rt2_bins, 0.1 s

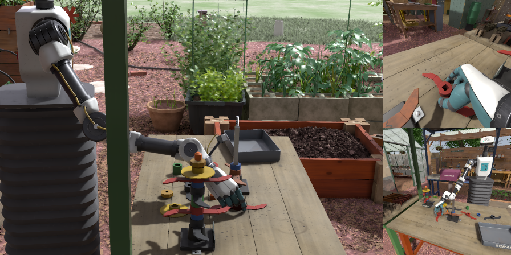R 584 -510 16, 46 18 -87, 36 -93 0, 31, tips 15 15 124, 15 78 126, 6 43 70, -10 40 62, -22 40 55. Base. Camera 190 -2082 788, 15 94 -31, 99 -15 1

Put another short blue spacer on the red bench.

0 128 129 136 127 128 129 176 128 128 128 128 128 128 128 128 128 128 128 128 128 128 129 128 128 128
